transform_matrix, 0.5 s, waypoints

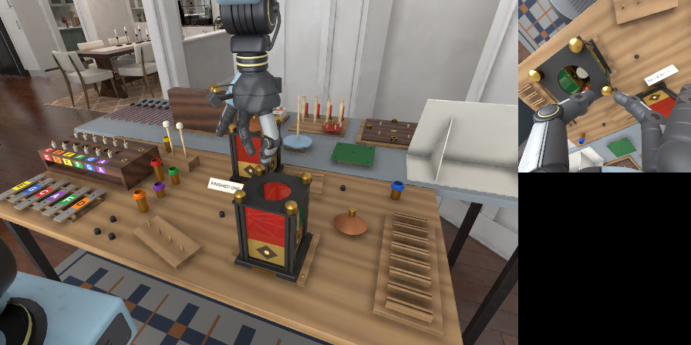R 544 -197 252, 1 0 -100, 66 75 0, 32, tips 0 -29 175, 30 124 157, 0 27 178, -30 124 157. Base. Camera 11 -362 541, 81 25 -53, 27 -96 -4
matrix: -0.748 0.664 0.005 0.544 0.664 0.748 -0.002 -0.197 -0.005 0.002 -1.000 0.252; gripper: 0.032; thumb: 0.000 -0.029 0.175; index: 0.030 0.124 0.157; middle: 0.000 0.027 0.178; ring: -0.030 0.124 0.157
base: 0.000 0.000 0.000

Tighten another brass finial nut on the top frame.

matrix: -0.992 -0.129 -0.001 0.495 -0.129 0.992 -0.003 -0.193 0.001 -0.003 -1.000 0.264; gripper: 0.033; thumb: 0.000 -0.029 0.176
